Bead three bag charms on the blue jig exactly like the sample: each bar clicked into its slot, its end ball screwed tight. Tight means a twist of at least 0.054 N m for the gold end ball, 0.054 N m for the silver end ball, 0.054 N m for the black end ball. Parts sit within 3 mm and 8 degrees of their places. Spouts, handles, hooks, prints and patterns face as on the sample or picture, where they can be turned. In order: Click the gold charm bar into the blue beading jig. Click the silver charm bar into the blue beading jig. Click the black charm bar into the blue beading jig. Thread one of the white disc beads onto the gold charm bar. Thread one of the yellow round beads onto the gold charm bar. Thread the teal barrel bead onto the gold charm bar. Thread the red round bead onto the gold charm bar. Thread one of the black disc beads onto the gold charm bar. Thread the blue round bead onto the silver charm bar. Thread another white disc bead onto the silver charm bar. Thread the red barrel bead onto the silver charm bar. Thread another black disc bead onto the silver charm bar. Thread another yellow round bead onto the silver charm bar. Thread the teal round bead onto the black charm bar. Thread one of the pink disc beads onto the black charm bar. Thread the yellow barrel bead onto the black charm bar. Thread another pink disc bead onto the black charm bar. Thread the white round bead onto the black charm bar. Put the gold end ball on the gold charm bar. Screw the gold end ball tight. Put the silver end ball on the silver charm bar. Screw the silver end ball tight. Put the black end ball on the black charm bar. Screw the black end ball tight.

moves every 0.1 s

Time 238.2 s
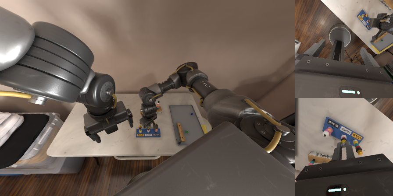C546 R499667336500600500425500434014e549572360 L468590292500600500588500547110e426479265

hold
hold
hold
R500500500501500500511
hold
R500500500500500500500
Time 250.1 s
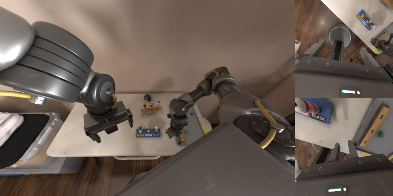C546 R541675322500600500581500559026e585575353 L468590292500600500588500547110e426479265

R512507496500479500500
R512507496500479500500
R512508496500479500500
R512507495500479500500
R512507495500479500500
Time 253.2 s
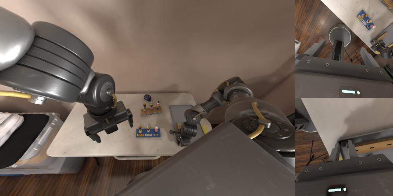C546 R557691317500600500497500600026e602582343 L468590292500600500588500547110e426479265

R500500507
R500499507
R500499507
R500500506
R500501501
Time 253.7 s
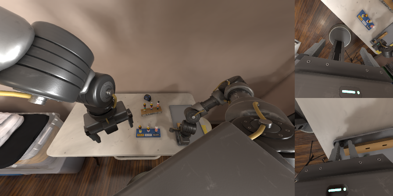C546 R557691320500600500498500600026e602581343 L468590292500600500588500547110e426479265

R500501496
R500504495
R500507497
R500507499
hold
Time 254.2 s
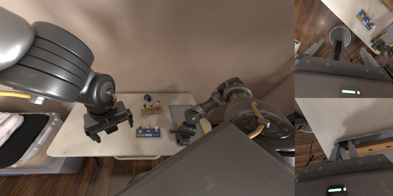C546 R557693319500600500497500600026e602583342 L468590292500600500588500547110e426479265

hold
hold
R500499500500500500474
hold
hold
hold
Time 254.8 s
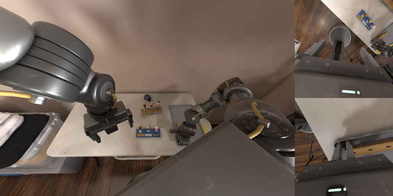C546 R557693319500600500497500600014e602583342 L468590292500600500588500547110e426479265

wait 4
R500492500
R499481500
R494468502500498500500e500481507
R487460504500495500500e491479512
R474460510500492500500e477479521
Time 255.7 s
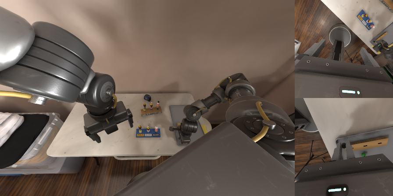C546 R555683320500600500495500600014e602577345 L468590292500600500588500547110e426479265

R462464515500490500500
R454470519500489499500
R451473520500489499500
R450476520500489499500
R450478519500489500500
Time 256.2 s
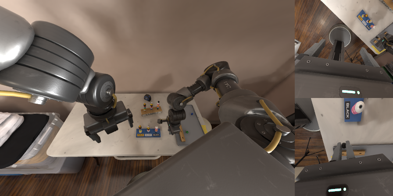C546 R534667328500600500477500597014e580569356 L468590292500600500588500547110e426479264

R452483518500489500500
R456489517500491500500
R465495514500493500500e467493506
R476499509500495500500e478495504
R488500504
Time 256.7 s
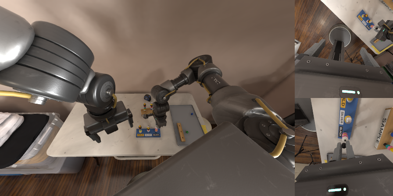C546 R515663336500600500464501593014e562564361 L468590292500600500588500547110e426479265

hold
R500500500
hold
hold
R500501500
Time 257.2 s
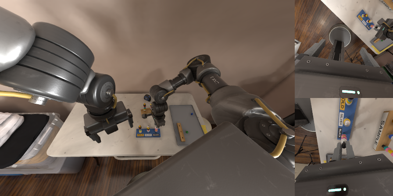C546 R514663336500600500463500593014e560564361 L468590292500600500588500547110e426479265

R500504500
R500506500
R500506500
R500506499
R500506499
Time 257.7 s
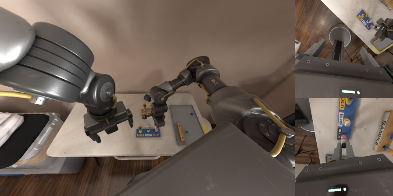C546 R514665336500600500463500593014e560566361 L468590292500600500588500547110e426479265

R500506499
R500500500
hold
hold
hold
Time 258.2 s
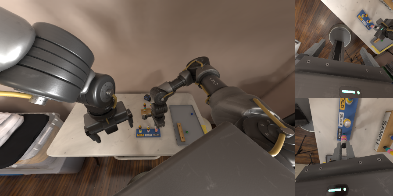C546 R514666336500600500463500593014e561566361 L468591292500600500588500547110e426479265

hold
hold
R500500500500500500513
hold
hold
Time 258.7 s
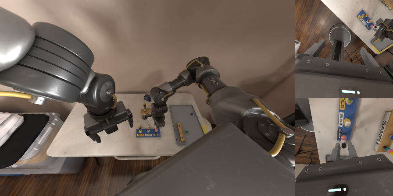C546 R514666336500600500463500593024e561566361 L468590292500600500588500547110e426479265

hold
hold
R501499500
hold
R501500501
hold
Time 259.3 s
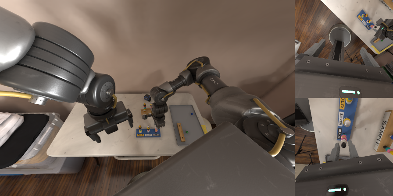C546 R514666336500600500463500593027e561566361 L468590292500600500588500547110e426479265

hold
hold
R500500499500500500473
hold
hold
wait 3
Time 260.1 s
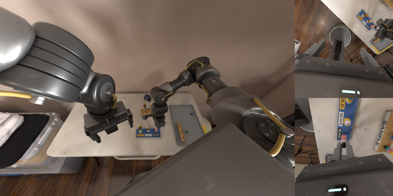C546 R514666336500600500463500593014e561566361 L468590292500600500588500547110e426479265

R500500500500512500500
R500500500500533500500
R500500500500552500500
R500500500500559500500
R500500500500560500500e501503499
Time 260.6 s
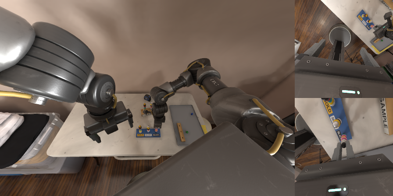C546 R514666336500600500520500598014e562568360 L468590292500600500588500547110e426479265

R500500500500560500500
R500500500500560500500
R500500500500559500500
R500500500500559500500e499502499
R500500500500561500500
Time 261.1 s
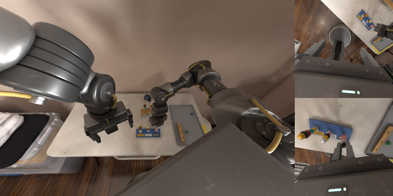C546 R514666336500600500594500535014e563570360 L468591292500600500588500547110e426479265

R500500500500560500500
R500500500500560500500
R500500500500560500500
R500500500500560500500e500503499
R500500500500561500500
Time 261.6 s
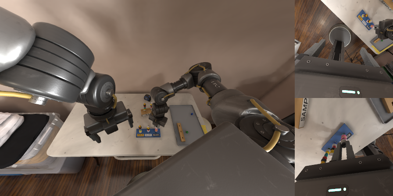C546 R514666336500600500579500439014e564572359 L468591292500600500588500547110e426479265

R500500500500560500500
R500500500500560500500e501502500
R500500500500560500500e496493502
R500500500500561500500
R500500500500560500500e499497501
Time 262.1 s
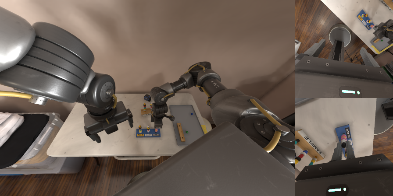C546 R514666336500600500489500401014e564572360 L468591292500600500588500547110e426479265

R500500500500559500500
R500500500500559500500
R500500500500548500500
R500500500500526500500
hold
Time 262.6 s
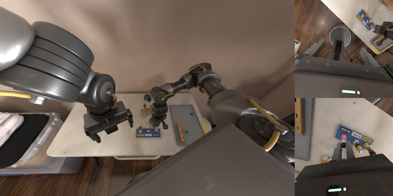C546 R514666336500600500421500439014e565573359 L468590292500600500588500547110e426479265

hold
hold
R500500500500500500511
hold
hold
hold
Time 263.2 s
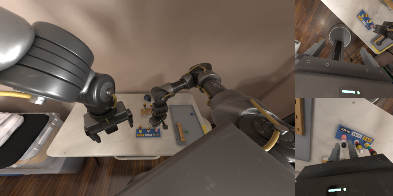C546 R514666336500600500419500441025e565573359 L468590292500600500588500547110e426479265

R500500500501488500500
R500500500500467500500e497495501
R500500500500450500500
R500499500500444500500
R500500499500443500500
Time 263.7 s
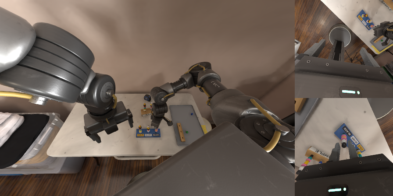C546 R514666336500600500463500407025e564572360 L468591292500600500588500547110e426479265

R500500500500443500500
R500500500500442500500e498494502
R500500500500442500500
R500499500501442500500
R500500500501442500500
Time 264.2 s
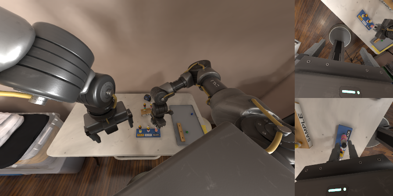C546 R514666336500600500548500412025e563570360 L468591292500600500588500547110e426479265

R500500500500442500500e497495501
R500500499500442500500
R500499500500442500500
R499500500500442500500
R500500500500442500500e495494501
